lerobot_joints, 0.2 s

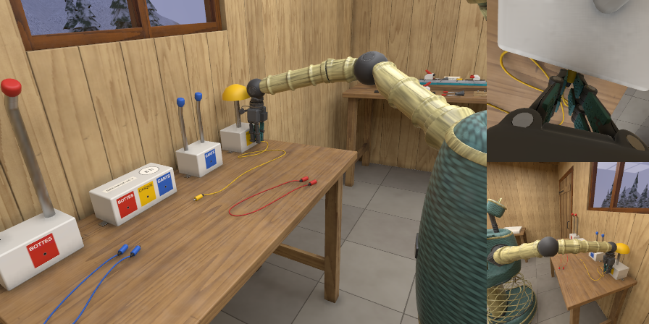R joints 123 48 35 61 -57 -74 6, 881 -637 55, 7 -1 -100, -13 -99 0, 13. Torso joints 466. Base. Camera 228 679 548, 45 -81 -38, -89 -46 -8
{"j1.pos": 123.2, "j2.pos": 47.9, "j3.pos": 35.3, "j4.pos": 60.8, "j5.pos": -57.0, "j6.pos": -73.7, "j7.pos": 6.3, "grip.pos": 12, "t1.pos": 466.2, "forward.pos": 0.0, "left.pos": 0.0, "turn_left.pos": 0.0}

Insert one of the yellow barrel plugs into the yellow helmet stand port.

{"j1.pos": 123.3, "j2.pos": 47.9, "j3.pos": 35.3, "j4.pos": 60.8, "j5.pos": -57.0, "j6.pos": -73.7, "j7.pos": 6.2, "grip.pos": 26, "t1.pos": 466.2, "forward.pos": 0.0, "left.pos": 0.0, "turn_left.pos": 0.0}
